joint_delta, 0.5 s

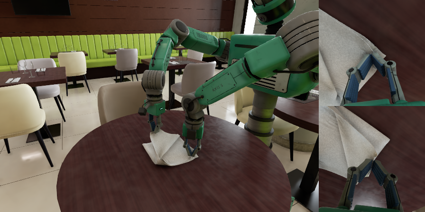R joints 111 1 45 70 -51 -59 30, 586 -58 823, 0 0 -100, 34 -94 0, 3. L joints 109 8 47 95 -70 -50 -62, 489 76 763, 0 0 -100, -73 69 0, 1. Torso joints 238. Base. Camera 857 576 1219, -39 -84 -38, -91 42 -1

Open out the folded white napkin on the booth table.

R500500500500500500500497 L505502502501506496496526 B500500500
